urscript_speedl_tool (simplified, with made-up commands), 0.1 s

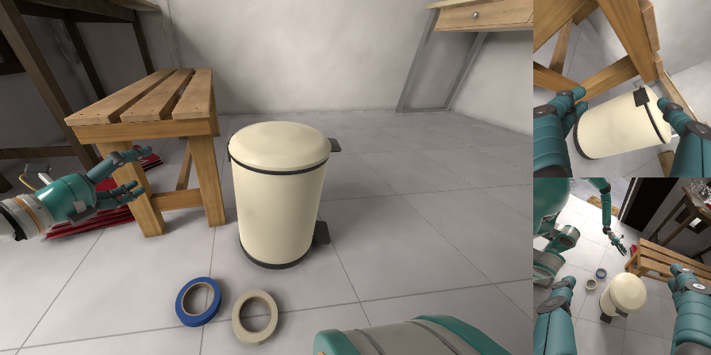R 207 -178 299, -83 55 -3, -31 -41 86, 126, tips 0 -75 146, 12 74 147, -12 74 147. L -261 219 341, 42 13 90, 53 -84 -13, 99, tips 0 58 145, 12 -58 147, -12 -57 147. Camera 560, 0 56 83, 100 0 0

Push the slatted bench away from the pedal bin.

right: speedl(in_tool([0.000, 0.000, 0.000, 0.00, 0.00, 0.00]), a=5)
right: rq_move(0)
right: set_thumb([0.000, 0.000, 0.000])
right: set_index([0.000, 0.000, 0.000])
right: set_middle([0.000, 0.000, 0.000])
left: speedl(in_tool([0.072, 0.043, 0.039, 0.17, 0.43, -0.52]), a=5)
left: rq_move(54)
left: set_thumb([0.000, 0.000, 0.000])
left: set_index([0.000, 0.000, 0.000])
left: set_middle([0.000, 0.000, 0.000])
